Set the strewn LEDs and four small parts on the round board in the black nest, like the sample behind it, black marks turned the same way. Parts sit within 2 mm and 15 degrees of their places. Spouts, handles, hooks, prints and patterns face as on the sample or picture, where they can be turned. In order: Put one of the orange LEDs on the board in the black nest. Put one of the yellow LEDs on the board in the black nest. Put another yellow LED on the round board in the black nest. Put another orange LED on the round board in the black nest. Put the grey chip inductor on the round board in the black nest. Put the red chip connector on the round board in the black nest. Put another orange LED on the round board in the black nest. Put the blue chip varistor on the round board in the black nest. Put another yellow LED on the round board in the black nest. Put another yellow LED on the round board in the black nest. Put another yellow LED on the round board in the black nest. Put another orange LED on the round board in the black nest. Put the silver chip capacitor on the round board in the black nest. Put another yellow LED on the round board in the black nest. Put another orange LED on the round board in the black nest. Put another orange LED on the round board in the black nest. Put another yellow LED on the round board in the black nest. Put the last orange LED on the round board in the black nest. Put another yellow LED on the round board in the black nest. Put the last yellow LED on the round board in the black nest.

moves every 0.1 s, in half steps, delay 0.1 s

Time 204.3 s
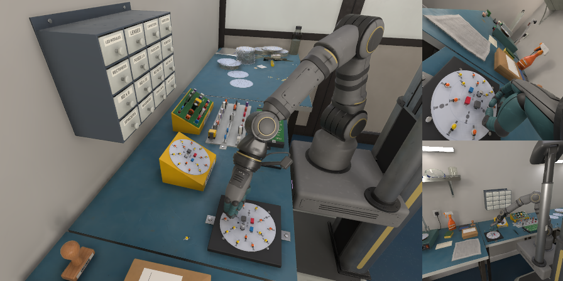C535 R516616339500600500441500419000t514528591i516544592m505537559e586528398

R502522499
R500518500
R498512501
hold
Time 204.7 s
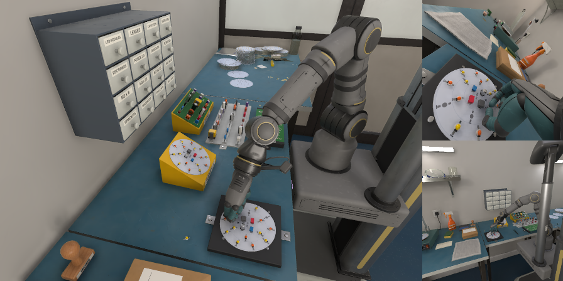C535 R516619338500600500441500419000t514528591i516544592m505537559e584529397

hold
hold
Rt500502499i500498499
Rt500501500i500499500
Rt500499500i500501500
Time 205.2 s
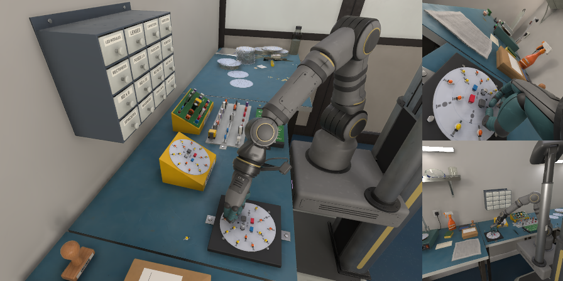C535 R516619338500600500441500419000t514528591i516544592m505537559e584529397

Rt500498500i500502500
Rt500497500i500503500
Rt500496500i499508500m500500501
Rt500498499m500500502
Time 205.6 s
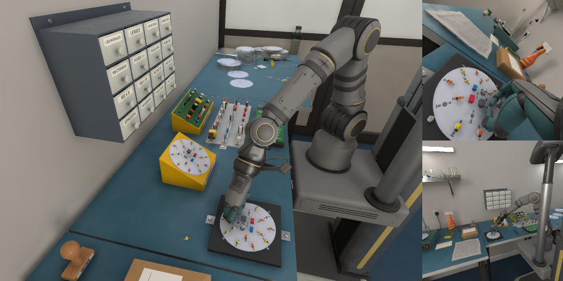C535 R516619338500600500441500419004t514526591i516548592m505537559e584529397

Rt500501499i499505499
Rm500500502
R501492502
R501486502
R501476502m500500501
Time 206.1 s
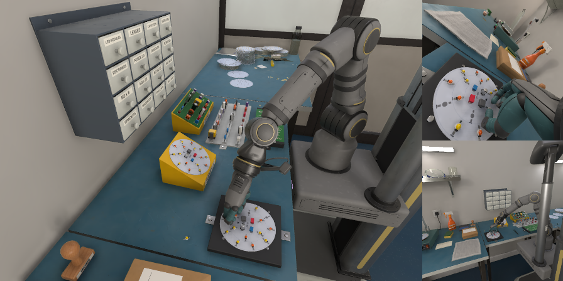C535 R516619338500600500441500419005t514526590i515553592m505537562e584529397

R498472501
R498478501
hold
hold
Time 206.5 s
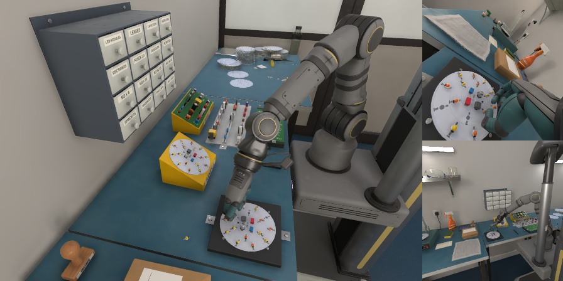C535 R516615338500600500441500419005t514527590i515553592m505537562e586528398

hold
R491492514500504500500t500497500i500503500
R482486529500508500500t500495500i500504500
R467478552500516500500
R456472571500520500500
